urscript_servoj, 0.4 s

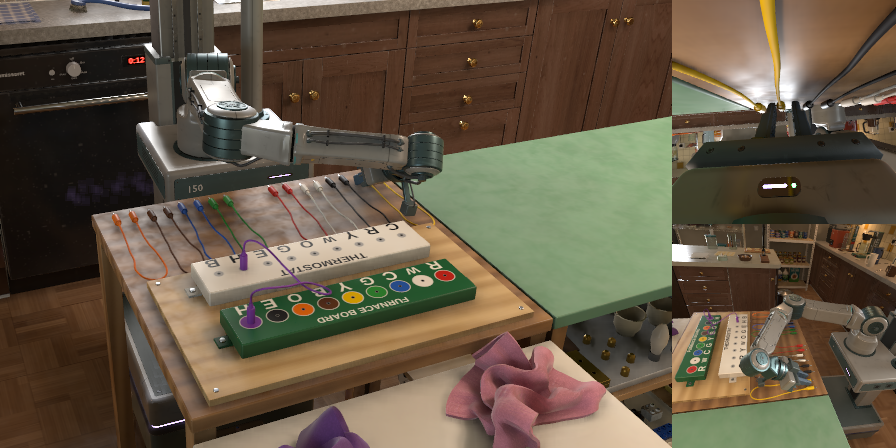R joints -164 -84 -94 84 -33 111 70, 420 222 15, -82 -8 -57, 10 -100 0, 22. Torso joints 413. Base. Camera 1795 -504 770, -79 38 -49, 41 91 5
servoj([-2.8610, -1.4656, -1.6437, 1.4671, -0.5753, 1.9311, 1.2243])
rq_move(205)
set_torso([0.413])
set_base([0.000, 0.000, 0.0000])

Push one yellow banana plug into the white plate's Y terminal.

servoj([-2.8623, -1.4673, -1.6494, 1.4648, -0.5763, 1.9290, 1.2183])
rq_move(255)
set_base([0.000, 0.000, -0.0003])
